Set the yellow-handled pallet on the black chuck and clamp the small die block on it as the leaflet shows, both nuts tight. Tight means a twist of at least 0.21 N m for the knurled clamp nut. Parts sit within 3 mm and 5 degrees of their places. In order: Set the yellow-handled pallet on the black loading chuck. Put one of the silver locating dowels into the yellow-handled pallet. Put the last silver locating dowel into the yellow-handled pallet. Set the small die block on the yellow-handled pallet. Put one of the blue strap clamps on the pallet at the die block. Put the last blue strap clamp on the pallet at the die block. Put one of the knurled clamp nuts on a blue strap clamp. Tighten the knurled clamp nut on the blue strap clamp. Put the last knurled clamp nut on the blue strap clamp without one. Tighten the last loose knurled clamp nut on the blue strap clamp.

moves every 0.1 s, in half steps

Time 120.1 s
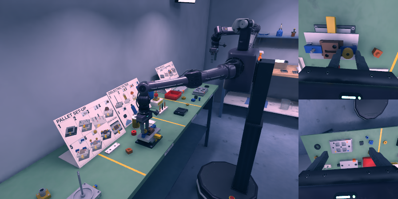C523 R652599710500600500448500415110e723528686 L490667512500600500443500418037e562581511

L502496500500388500500
L501496502500390500500e497498505
Re496498501 L504498501500392500500
L504496499500406500500
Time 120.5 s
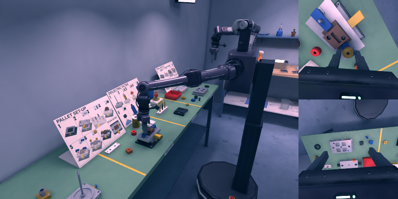C523 R652598710500600500448500415110e723529685 L490666512500600500533500406037e561579511

L506498501500430502481
L506500500500462500500
L504496501502488500500
hold
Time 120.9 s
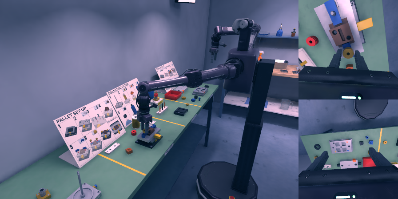C523 R652599710500600500448500415110e723528686 L490667512500600501555500417029e562580511

hold
hold
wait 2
L502498499500528500500
L502498499500560500500
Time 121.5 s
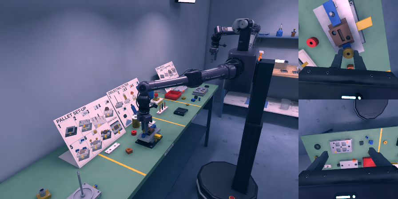C523 R652599710500600500448500415110e723528686 L490667512500600501553500415028e562580511

L502498499500586502500
L502498499500604502500
L502498499500610500500
L502498499500610500500
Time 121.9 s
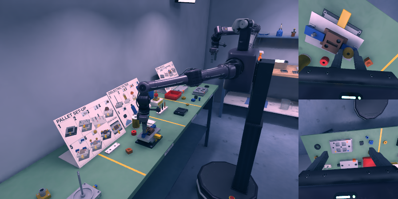C523 R652599710500600500448500415110e723528686 L490667512500600501475501403028e562578511

L502498499500612502500
L502498499500612502500
L502498499500612502500e499484506
Re495498503 L502498499500612502500
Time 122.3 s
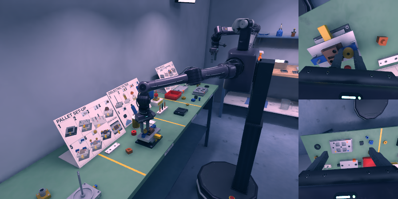C523 R652599710500600500448500415110e723528686 L490667513500600501410501456028e562576511

L502498499498612501500e498486508
Re494502499 L502498499498612501500
L500498498500610502500
L500498498500612502500
